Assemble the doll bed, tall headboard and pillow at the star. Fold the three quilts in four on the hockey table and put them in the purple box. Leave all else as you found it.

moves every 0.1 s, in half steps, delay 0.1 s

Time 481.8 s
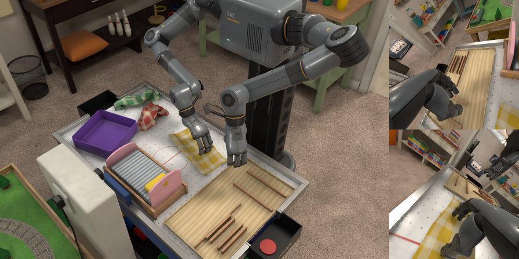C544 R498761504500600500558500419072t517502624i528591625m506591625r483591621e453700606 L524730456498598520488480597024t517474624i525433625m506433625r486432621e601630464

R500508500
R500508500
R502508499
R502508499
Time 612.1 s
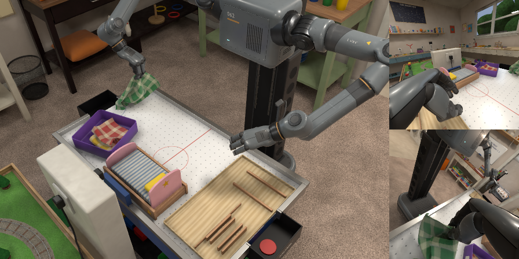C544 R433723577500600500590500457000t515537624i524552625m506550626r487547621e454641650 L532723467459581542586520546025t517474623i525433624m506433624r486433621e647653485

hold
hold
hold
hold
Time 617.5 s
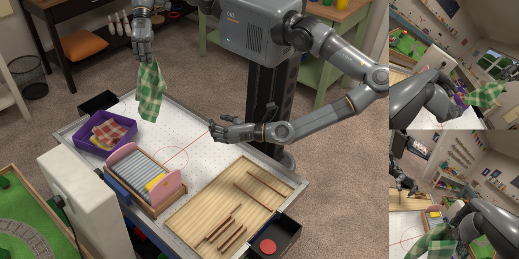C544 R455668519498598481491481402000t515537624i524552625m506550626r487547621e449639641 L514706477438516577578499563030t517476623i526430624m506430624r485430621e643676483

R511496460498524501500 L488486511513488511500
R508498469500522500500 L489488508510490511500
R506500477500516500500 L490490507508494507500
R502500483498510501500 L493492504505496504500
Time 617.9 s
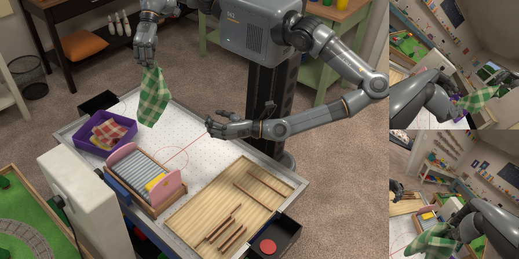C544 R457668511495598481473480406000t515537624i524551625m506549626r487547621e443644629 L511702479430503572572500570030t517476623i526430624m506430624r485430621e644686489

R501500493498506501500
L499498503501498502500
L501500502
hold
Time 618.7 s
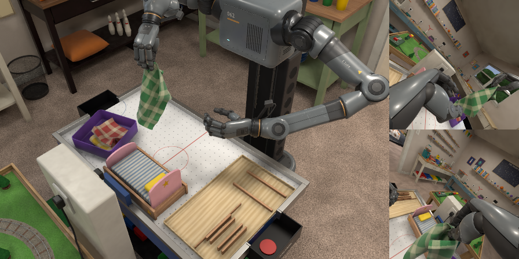C544 R458668508493598481468479407000t515537624i524551625m506549626r487547621e442646626 L510701480429500570570500571030t517476623i526430624m506430624r485430621e644689491

hold
hold
hold
hold
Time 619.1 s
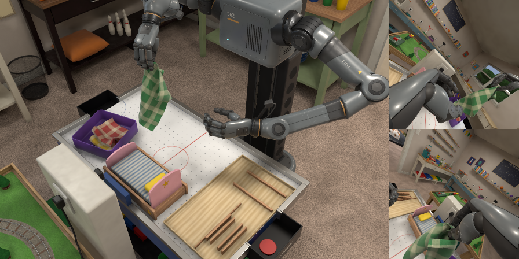C544 R458668508493598481468479407000t515537624i524551625m506549626r487547621e442646626 L510701480429500570570500571030t517476623i526430624m506430624r485430621e644689491

hold
hold
hold
hold
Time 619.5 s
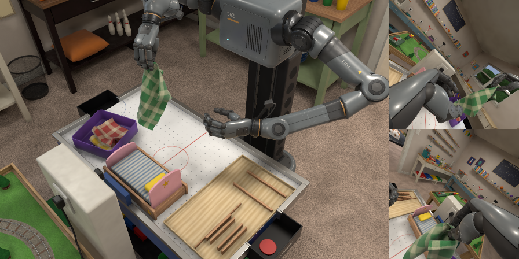C544 R458668508493598481468479407000t515537624i524551625m506549626r487547621e442646626 L510701480429500570570500571030t517476623i526430624m506430624r485430621e644689491

hold
hold
hold
hold
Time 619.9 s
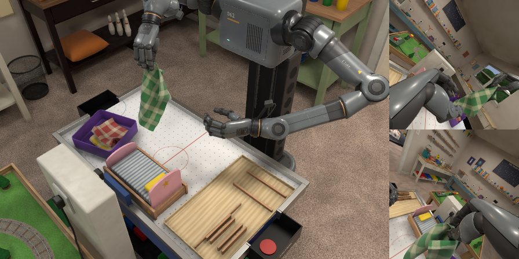C544 R458668508493598481468479407000t515537624i524551625m506549626r487547621e442646626 L510701480429500570570500571030t517476623i526430624m506430624r485430621e644689491

hold
hold
hold
hold
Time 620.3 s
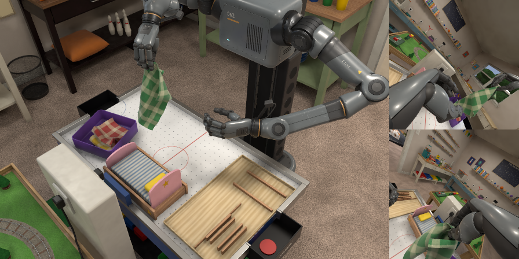C544 R458668508493598481468479407000t515537624i524552625m506549626r487547621e442646626 L510701480429500570570500571030t517476623i526430624m506430624r485430621e644689491

hold
hold
hold
hold
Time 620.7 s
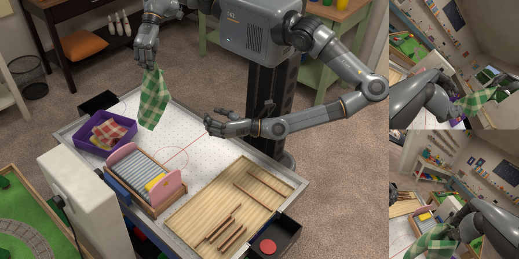C544 R458668508493598481468479407000t515537624i524551625m506549626r487547621e442646626 L510701480429500570570500571030t517476623i526430624m506430624r485430621e644689491

hold
hold
hold
hold
hold
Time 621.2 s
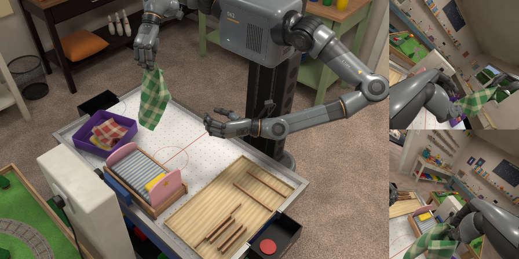C544 R458668508493598481468479407000t515537624i524551625m506549626r487547621e442646626 L510701480429500570570500571030t517476623i526430624m506430624r485430621e644689491

hold
hold
hold
hold
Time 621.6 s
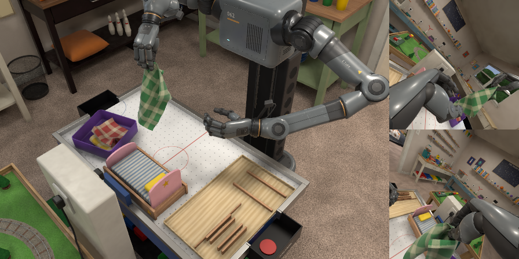C544 R458668508493598481468479407000t515537624i524552625m506549626r487547621e442646626 L510701480429500570570500571030t517476623i526430624m506430624r485430621e644689491

hold
R502500499500496500500
R502500499502492499500 L498500501500502500500
R502500499500488500500
R504498498500484500500 L497498499500502500500
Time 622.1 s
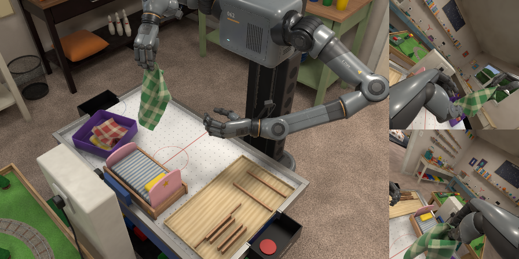C544 R458668508495598481472480406000t515537624i524552625m506549626r487547621e442646626 L510701480429500571571500571030t517476623i526430624m506430624r485430621e644688490

R504500500500480500500 L496498500500504500500
R506500499500476500500 L494498501500504500500
R505500497499474498500 L494498501500504500500
R505498497499474498500 L495498503500504500500
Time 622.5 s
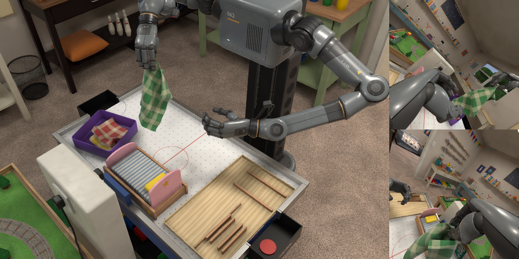C544 R460668508498598480490480403000t515537624i524552625m506550626r487547621e442646628 L509701480431500573573500569030t517476623i526430624m506430624r485430621e642687488

R506500499500474500500 L493496504500504500500
R506500499500474500500 L493498504500504500500
R506500499500474500500e499500498 L493498504500504500500
R505500497500474500500 L492498502500504500500
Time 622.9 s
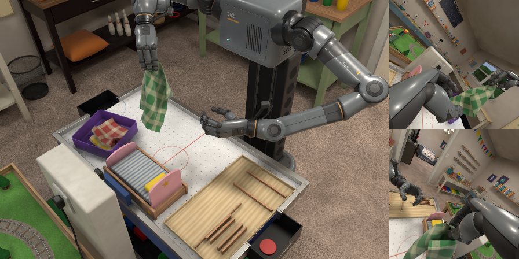C544 R461668508502598480507480402000t515537624i524552625m506550626r487547621e442646628 L507701481433500574574500567030t517476623i526430624m506430624r485430621e641687486

R505498497500474500500 L493498504
R504500498499476498500 L491498505499504498500
R504500500499476498500 L491498505
R506500499500474500500 L491498505500504500500
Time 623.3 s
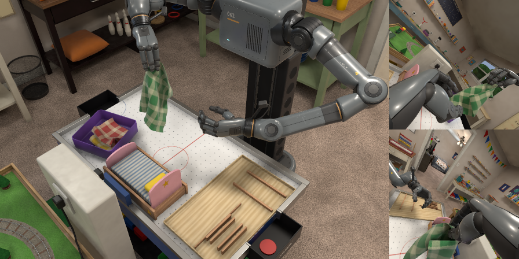C544 R462668507506598480525479405000t515537624i524551625m506550626r487547621e441647626 L506700481435500576576500565030t517476623i526430624m506430624r485430621e639686484

R505500497500474500500 L491498505500504500500
R505500497500474500500 L491496505500504500500
R505500497500474500500 L491498505500504500500
R506500499500474500500 L489498506500504500500
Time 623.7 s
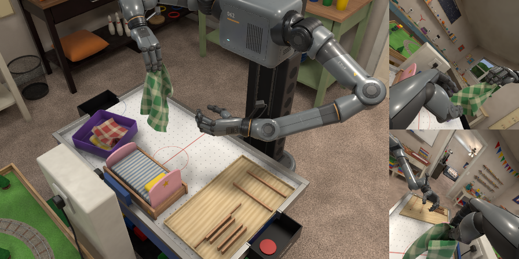C544 R463668507509598482543480412000t515537624i524551625m506550626r487547621e440650622 L504700482438500578578500562030t517476623i526430624m506430624r485430621e637686482

R505500497500474500500 L489496506500504500500
R505500497500474500500e496504475 L490498507
R505498497500474500500 L490498507500502500500
R506498499500476500500 L490498507500504500500
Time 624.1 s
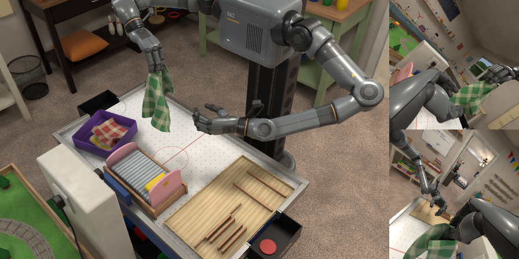C544 R465668506513598484561479424000t515537624i524551625m506550626r487547621e439653615 L501699484440500580580500560030t517476623i526430624m506430624r485430621e634686480

R505498497500476500500 L488498506500504500500
R505500497502474499500 L487498509500504500500
R505500497502474499500 L485498510500504500500
R505500497500474500500 L487498509500504500500
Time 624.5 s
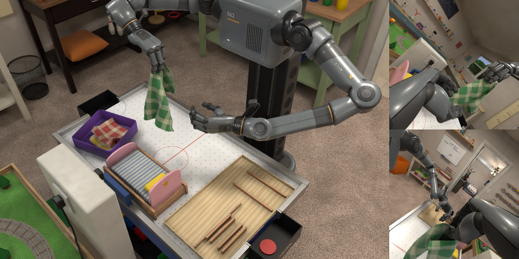C544 R466668506516598487573480435000t515537624i524551625m506550626r487547621e439655610 L499699486442500582582500558030t517476623i526430624m506430624r485430621e632687479

R507500496500474500500 L487496509
R508500498500474500500 L486496512500502500500
R506500499500474500500 L484496513500504500500
R505500497500474500500 L484498513500504500500
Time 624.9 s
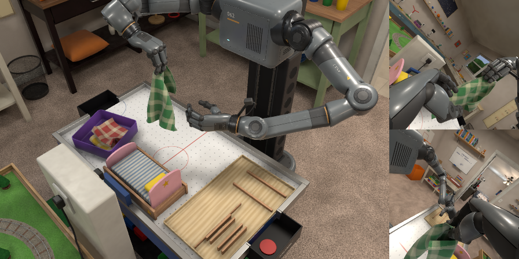C544 R467668505518598490584480450000t515537624i524551625m506550626r487547621e439656603 L496698488444500583583500556030t517476623i526430624m506430624r485430621e629687477

R505500497500474500500 L483498511500504500500
R505500497500474500500 L483498511
R507498496500476500500 L484498513500504500500
R507498496500476500500 L485496515
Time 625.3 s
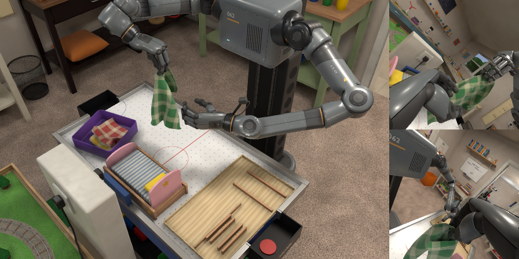C544 R469668505520598494592479468000t515537624i524551625m506550626r487547621e440658595 L492698490446499584584500554030t517476623i526430624m506430624r485430621e626688475

R505500497500478500500 L486498512500502500500
R504500500500482500500e504494482 L487498509500502500500
R504500500500486500500 L490498507499502498500
R502500499500490500500 L494498505
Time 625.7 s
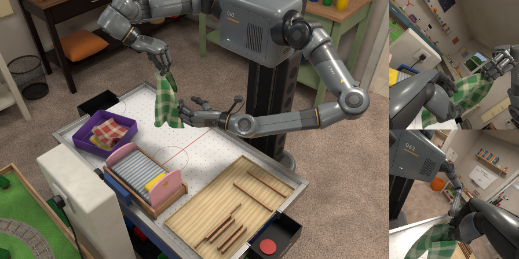C544 R470668505520598497596479482000t515537624i524551625m506550626r487547621e441657589 L489697493448499585585500552030t517476623i526430624m506430624r485430621e622689474

hold
hold
hold
hold
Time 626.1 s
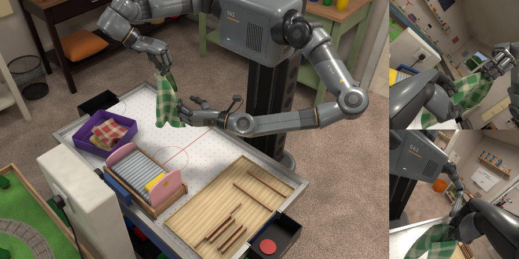C544 R470668504521598498597479485000t515537624i524551625m506550626r487547621e441657588 L488697493448500586586499552030t517476623i526430624m506430624r485430621e621688474

hold
hold
hold
hold
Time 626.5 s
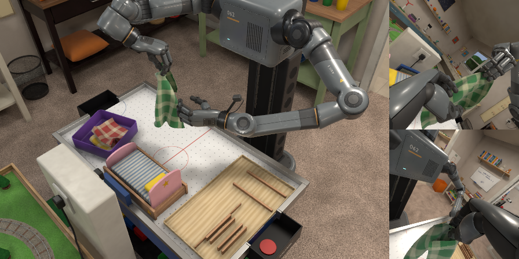C544 R470668504521598498597479485000t515537624i524551625m506550626r487547621e441657588 L488697493448500586586499552030t517476623i526430624m506430624r485430621e621688474

hold
hold
hold
hold
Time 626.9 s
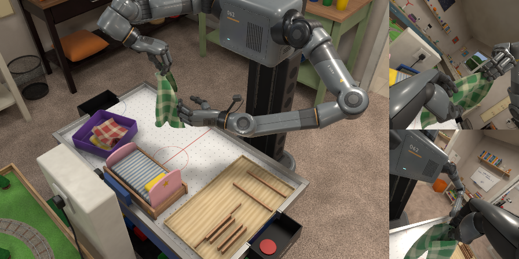C544 R470668505521598498597479485000t515537624i524551625m506550626r487547621e441657588 L488697493448500586586499552030t517476623i526430624m506430624r485430621e621688474

hold
hold
hold
hold
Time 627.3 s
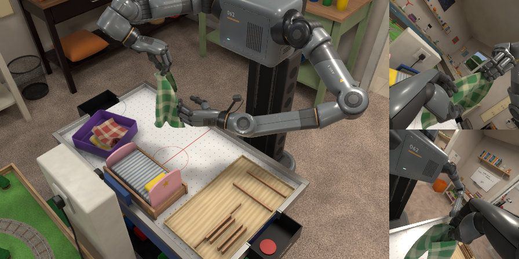C544 R470668504521598498597479485000t515537624i524551625m506550626r487547621e441657588 L488697493448500586586499552030t517476623i526430624m506430624r485430621e621688474

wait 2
L498500505t500498500r500502500
L498500513500498500500t500494499i500502500m500501500
L498502517501496502500t500498500i500501500m500502500
L496502522499494503500t500496499i500501500m500501500
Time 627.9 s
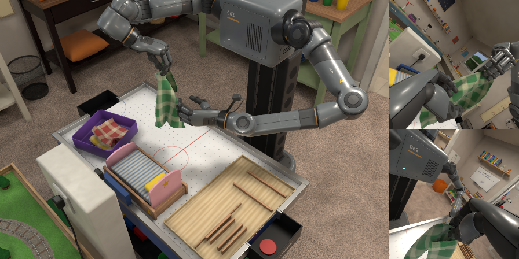C544 R470668504521598498597479485000t515537624i524551625m506550626r487547621e441657588 L488697494448500585585499552028t517475623i526430624m506430624r485431621e621689474

L494500528498494501500t501491498i500504499m500502499
L492500531500492500500t500500501i500500501m500500501
L488500533500492500500t500497500i500502500m500501500r500504500
L485500532500492500500t499507502i500499501r500499500
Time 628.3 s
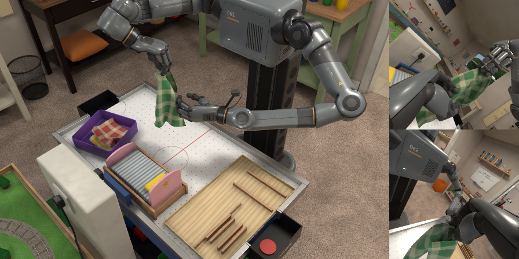C544 R470668504521598498597479485000t515537624i524551625m506550626r487547621e441657588 L487698500444500583583500556019t518468622i525433624m506432624r486432621e622694478

L482500530500494500500t500505500r500499500
L481500528i500499500
L478500527t500502500
L478500527
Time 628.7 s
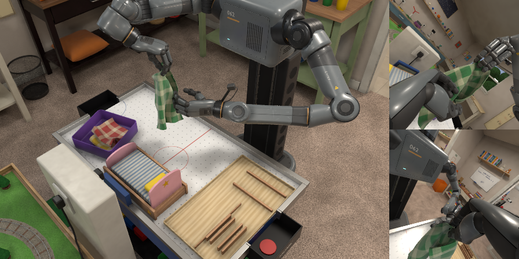C544 R470668505520598498597479485000t515537624i524551625m506550626r487547621e441657588 L482698507440500580580500560026t517474623i525432625m506432624r486432621e618702481

L481500524
L485500519
L490500514
L491500509
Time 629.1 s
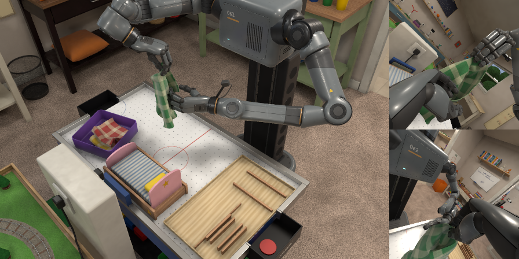C544 R470668505521598498597479485000t515537624i524551625m506550626r487547621e441657588 L478698511440500580580500560026t517475624i525432625m506432624r486432621e615704482

hold
hold
hold
hold
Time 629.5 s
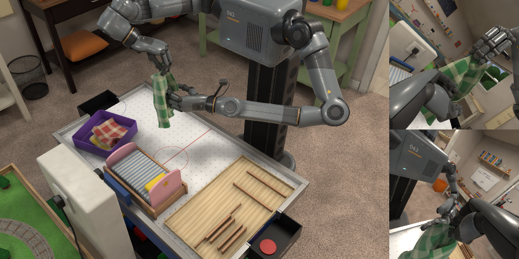C544 R470668504521598498597479485000t515537624i524551625m506550626r487547621e441657588 L477698512440500580580500560026t517475624i525432625m506432624r486432621e613705482

hold
hold
hold
hold
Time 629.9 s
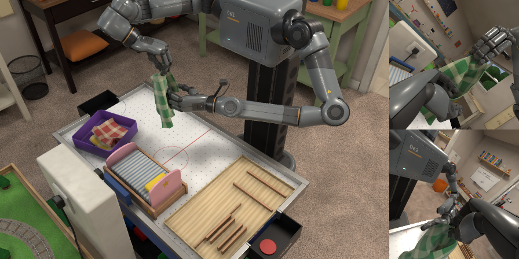C544 R470668504521598498597479485000t515537624i524551625m506550626r487547621e441657588 L477698512440500580580500560026t517475624i525432625m506432624r486432621e614705482

hold
hold
hold
hold
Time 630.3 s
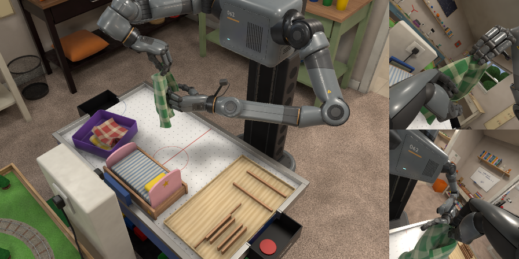C544 R470668504521598498597479485000t515537624i524551625m506550626r487547621e441657588 L477698512440500580580500560026t517475624i525432625m506432624r486432621e614705482

hold
hold
hold
hold
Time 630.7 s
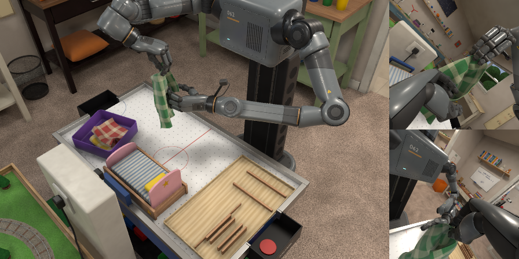C544 R470668504521598498597479485000t515537624i524551625m506550626r487547621e441657588 L477698512440500580580500560026t517475624i525432625m506432624r486432621e614705482

hold
hold
hold
hold
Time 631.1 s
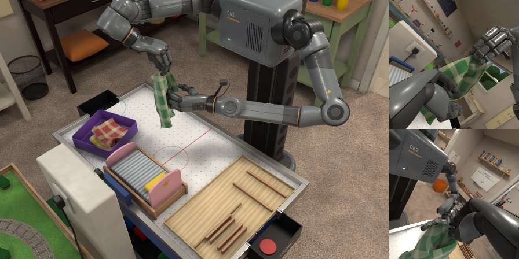C544 R470668504521598498597479485000t515537624i524551625m506550626r487547621e441657588 L477698512440500580580500560026t517475624i525432625m506432624r486432621e614705482

hold
Lt500495500i500505500m500504500r500505500
hold
Lt500495500i500505500m500504500r500505500
Lt500496500i500505500m500504500r500505500
Lt500496500i500505500m500504500r500505500
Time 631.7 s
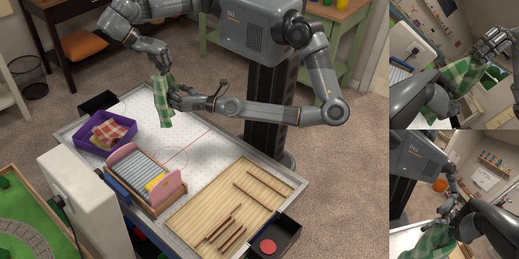C544 R470668504521598498597479485000t515537624i524551625m506550626r487547621e441657588 L477698512440500580580500560017t517470624i525436625m506436624r486436621e614705482

Lt500496500i500505500m500504500r500505500
Lt500496500i500505500m500504500r500506500
Lt500495500i500505500m500504500r500506500
Lt500495500i499505500m500504500r501506500
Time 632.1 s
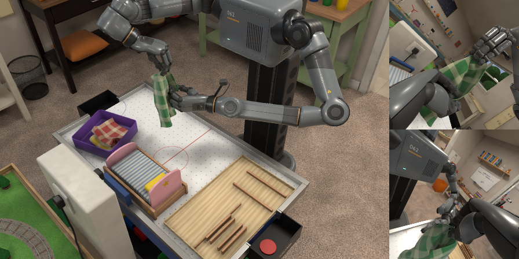C544 R470668504521598498597479485000t515537624i524551625m506550626r487547621e441657588 L477698512440500580580500560006t517465624i524443625m506441624r487443621e614705482

Lt500495500i499506500m500504500r501506500
Lt500495500i499506500m500504501r501506500
Lt500494500i499507499m500505501
Lt500493499m500505500
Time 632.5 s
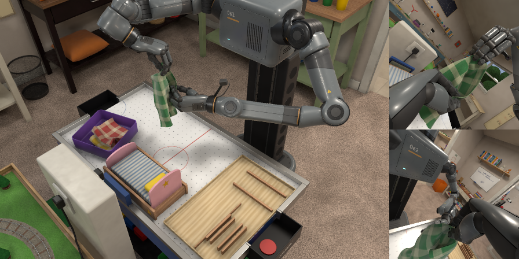C544 R470668504521598498597479485000t515537624i524551625m506550626r487547621e441657588 L477698512440500580580500560000t517462624i524447626m506445625r487450622e614705482

Lt500496499i500504499m500506499
Lt502487496i499509497m500504498
Lt503478492i499514495m500506497
Lt504470487i499518492m500507495
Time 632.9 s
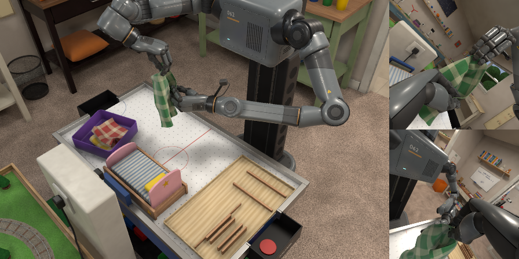C544 R470668504521598498597479485000t515537624i524551625m506550626r487547621e441657588 L477698512440500580580500560000t516462625i524448626m506449626r487452621e614705482

Lt504470488
hold
hold
hold
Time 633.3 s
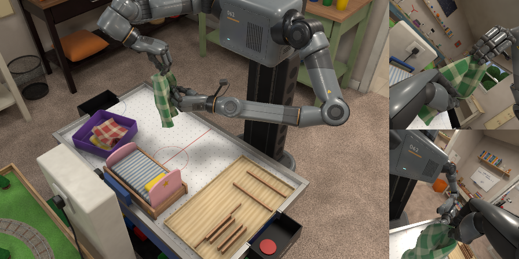C544 R470668504521598498597479485000t515537624i524551625m506550626r487547621e441657588 L477698512440500580580500560000t515460624i524447626m506449625r487452621e614705482

Lt505473488
hold
hold
hold
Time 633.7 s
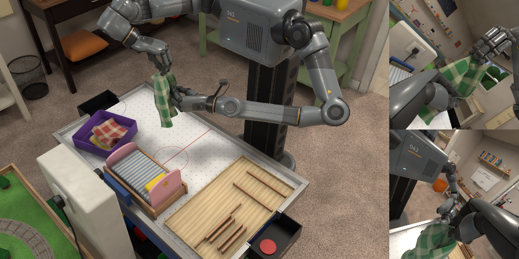C544 R470668504521598498597479485000t515537624i524551625m506550626r487547621e441657588 L477698512440500580580500560000t515460624i524447626m506448625r487452621e614705482

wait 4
R499500503 L503496496498500501500
R497500506500504500500 L507492492497500499500
R492500511500508500500 L510488488496500497500
R490500514498510501500 L512486485495502496500
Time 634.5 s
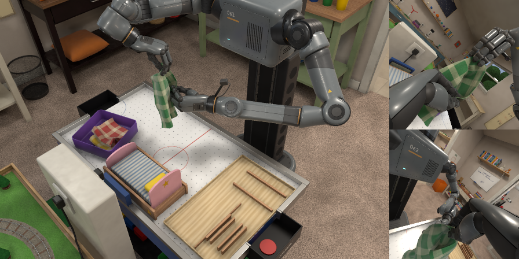C544 R470668505521598498596479484000t515537624i524551625m506550626r487547621e441657589 L478697511440501580580501560000t515460624i524447626m506448625r487452621e614704481

R487502518498512501500 L514480479493502495500
R485502519500514500500 L517474476491502496500
R483504520500516500500 L516470474492502493500
R483504520500518500500 L513468477492502493500
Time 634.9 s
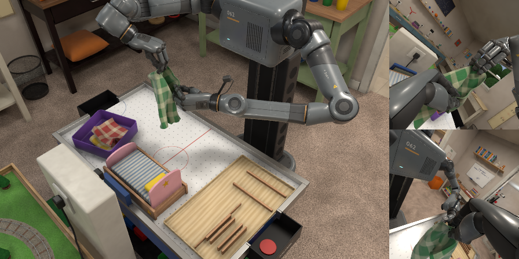C544 R467669508520598495595480475000t515537624i524551625m506550626r487547621e440658595 L481693507441507581581501559000t515460624i524447626m506448625r487452621e617695475

R483506520502518499500 L509464482487504493500
R485506519505518497500 L505462484485504492500
R487510518507516496500 L503460485486504490500
R488512515507516496500 L502460486486502490500
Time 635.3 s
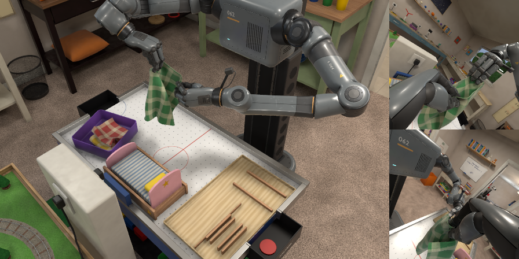C544 R463670513520598494590479461000t515537624i524551625m506550626r487547621e439658605 L483685502444519581583501556000t515460624i524447626m506448625r487452621e618673467

R489512513505516497500 L501458488486502490500
R489512513505516497500 L502458490486502491500
R490510512505512497500e500492525 L500462491487502493500
R494510510504510498500e500494518 L499470494490502494500
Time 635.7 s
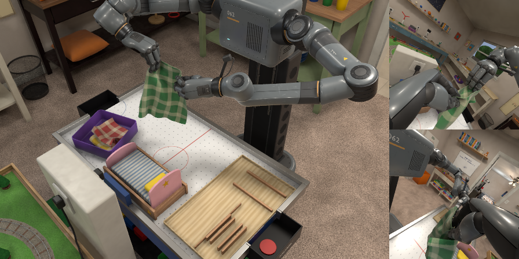C544 R461672515521598496585479451000t515537624i524551625m506550626r487547621e439659609 L483677500447529580583500555000t515460624i524447626m506448624r487452621e618658464

R496506505502508499500e500498513 L497476495493502495500
R497504504502506499500 L498482496494502497500
hold
hold
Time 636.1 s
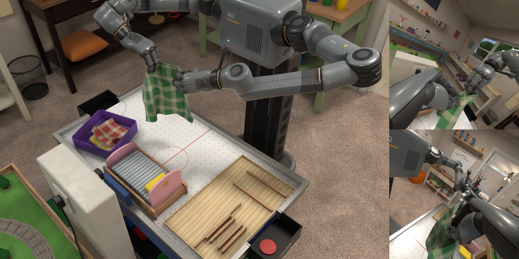C544 R459674517522597497581480445000t515537624i524551625m506550626r487547621e439658613 L483672499450536578584501554000t515460624i524447626m506449624r487452621e616646464

hold
hold
Rt504524490i499486494m500492495r500502500
Rt503511495i500498498m500502498r499510501
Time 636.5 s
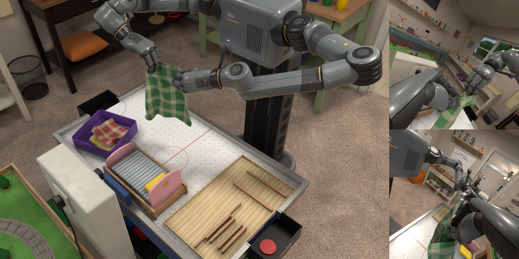C544 R460674517522597497581480445000t515537624i524551625m506550626r487547621e439658613 L483672499450537578584501554000t515460624i524447626m506449624r487452621e616646464

Rt502494499i501512500m500515499r499515500
R500500500t502486500i502517501m500519500r498517500
Rt501482501i502517500m500517500r499510499
Rt500489500i501511499r499509500
